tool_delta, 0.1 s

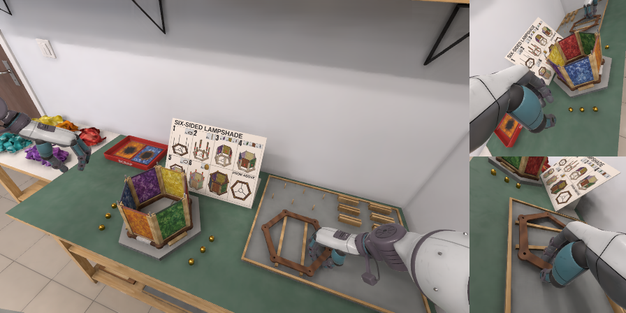R 316 691 352, -2 100 1, -63 -2 78, 14, tips 22 38 153, 34 72 154, 9 72 155. L -525 494 549, 0 100 -1, -90 0 -44, 26, tips 22 -35 153, 34 -81 155, 9 -81 154. Base. Camera 723, 3 62 79, 100 -5 0

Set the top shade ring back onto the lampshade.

R500500478495500500486t503527491i498489496m499487494 L500500500500500500501t500500500 B500500500
